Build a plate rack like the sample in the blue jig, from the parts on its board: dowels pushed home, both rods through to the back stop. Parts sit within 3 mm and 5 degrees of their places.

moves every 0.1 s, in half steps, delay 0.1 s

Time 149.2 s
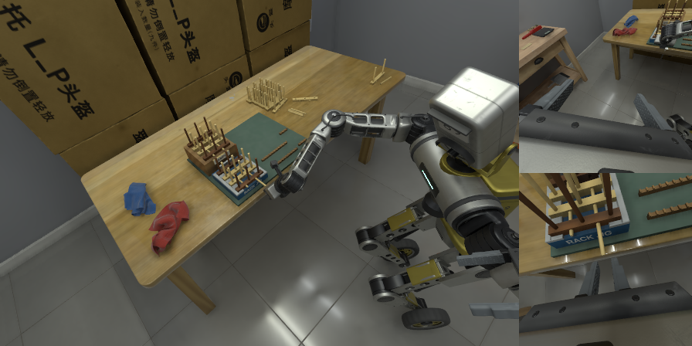C547 R479716424455574549574500568022e547662453 L579641297414550515536536586110e652674258

R500500500500500500478
hold
hold
hold
hold
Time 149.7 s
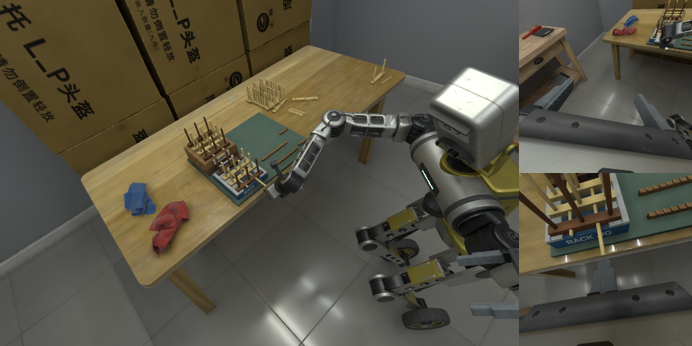C547 R479716424455574549574500568000e547662453 L579641297414550515536536586110e652674258

hold
R492500508
R479500522
R470500532
R468500536
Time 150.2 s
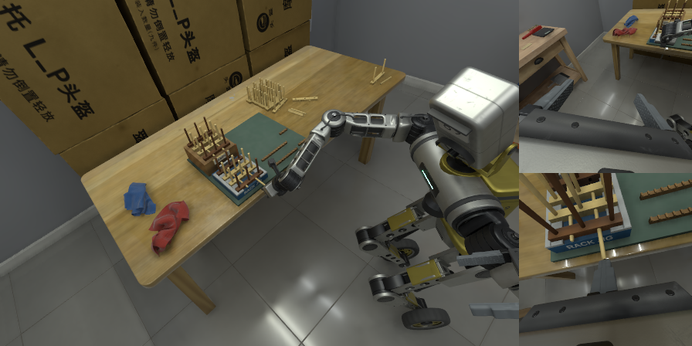C547 R476716427455574549574500567000e547662454 L579641297414550515536536586110e652674258

R470500532
R473500529
R479500522
R486500515
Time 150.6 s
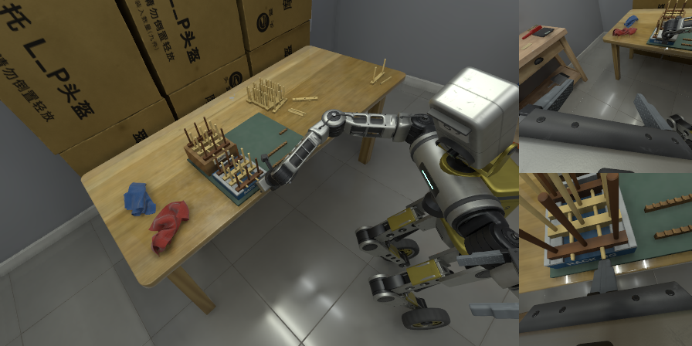C547 R470716434455574550574500567000e547663455 L579641297414550515536536586110e652674258

R492500508
hold
hold
hold
R518482481505500505540
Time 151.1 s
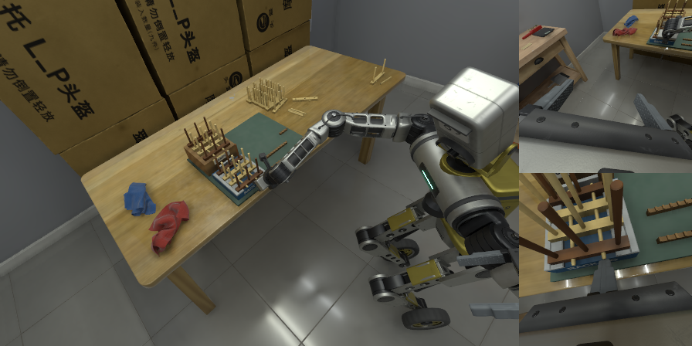C547 R468716435455575549574500568000e547663455 L579641297414549515536536586110e652674258

R537462463510498510540
R537438461515494518540
R526422473519490525540
R521414478521490527540
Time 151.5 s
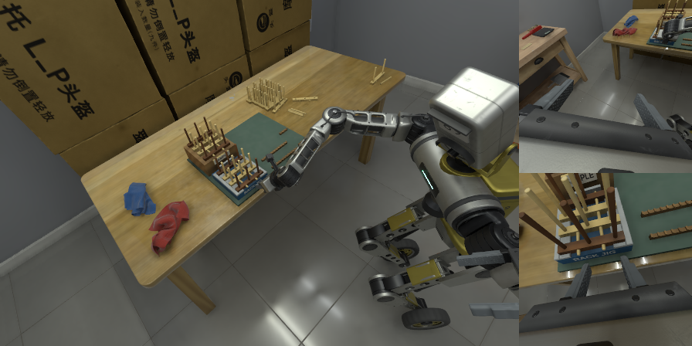C547 R474708429448568553572501569056e547659455 L579641297414550515536536586110e652674258

R521414478521490527530e507454497
R521414478520490529500e509450496
R521416478520490529500e510454494
R519422480517490526500e512448490
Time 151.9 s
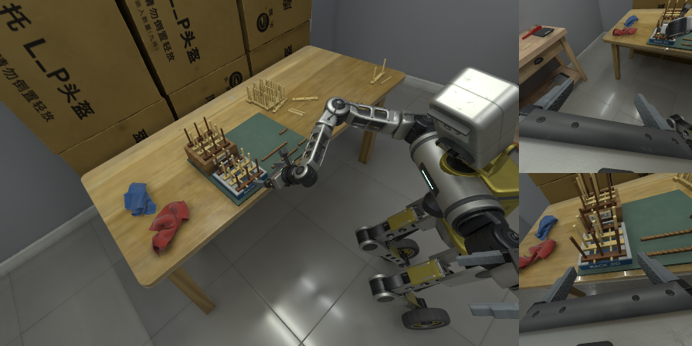C547 R479689424432546557566504575110e549649456 L579641297414550515536536586110e652674258

R516432483513490523500e514448491
R508458490509494516500
R503486497
hold
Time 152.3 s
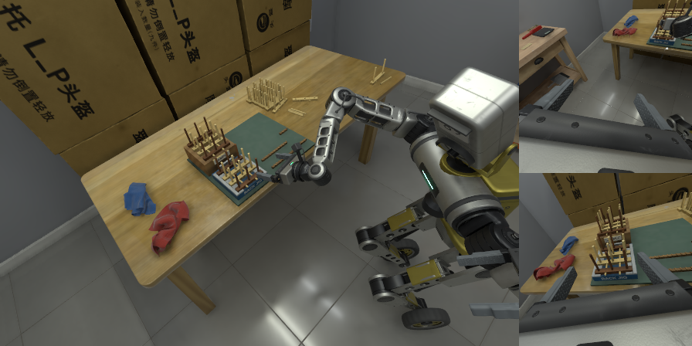C547 R482675421422528556559507580110e551640454 L579641297414549515536536586110e651674258

hold
hold
hold
hold
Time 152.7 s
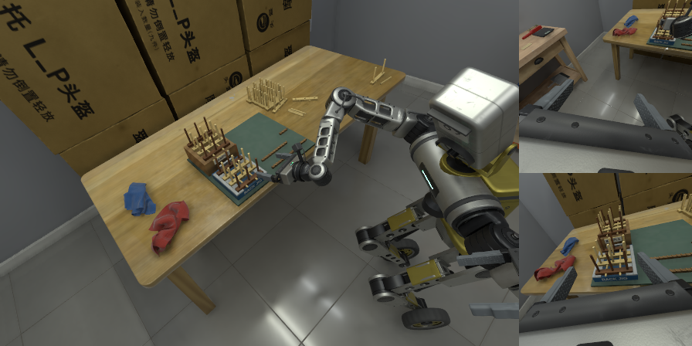C547 R482675421422527556559507580110e551640454 L579641297414550515536536586110e652674258

hold
hold
hold
hold
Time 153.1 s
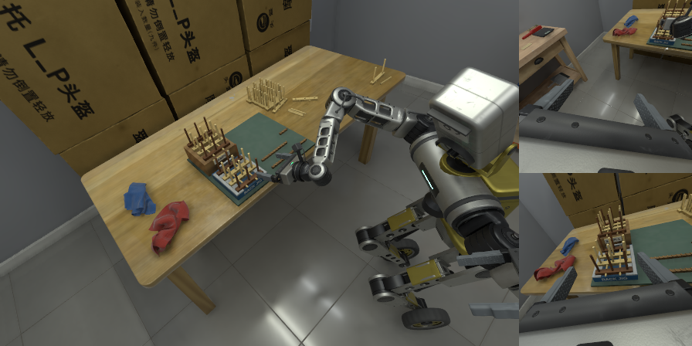C547 R482675421422527556559507580110e551640454 L579641297414550515536536586110e652674258

done
